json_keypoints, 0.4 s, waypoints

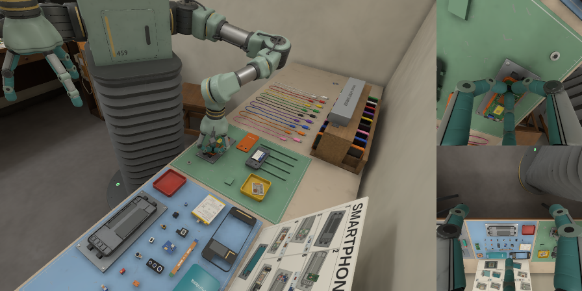R 390 -229 314, 0 0 -100, 0 100 0, 142, tips 0 -82 147, 71 41 147, -71 41 147. L 429 163 25, 0 0 -100, 0 -100 0, 11, tips 0 13 132, 11 -6 133, -12 -7 133. Base. Camera 981 -130 584, -66 38 -65, 45 89 6
{"right": {"points": [390.2, -229.3, 433.9, 390.0, -310.2, 313.8, 389.9, -148.1, 314.0], "thumb": [0.0, -81.8, 146.7], "index": [70.7, 40.8, 146.7], "middle": [-70.7, 40.8, 146.7]}, "left": {"points": [428.9, 162.6, 145.4, 428.6, 147.6, 25.4, 428.6, 178.2, 25.5], "thumb": [0.0, 13.1, 132.4], "index": [11.4, -6.4, 132.6], "middle": [-11.8, -6.8, 132.7]}, "base": [0.0, 0.0, 0.000]}

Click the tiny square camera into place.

{"right": {"points": [389.8, -229.0, 434.2, 389.7, -310.0, 314.2, 389.7, -147.9, 314.3]}, "left": {"points": [428.8, 162.6, 165.4, 428.5, 152.9, 45.4, 428.7, 172.9, 45.5], "thumb": [0.0, 4.4, 132.5], "index": [4.0, -2.0, 132.8], "middle": [-3.9, -2.2, 132.9]}}
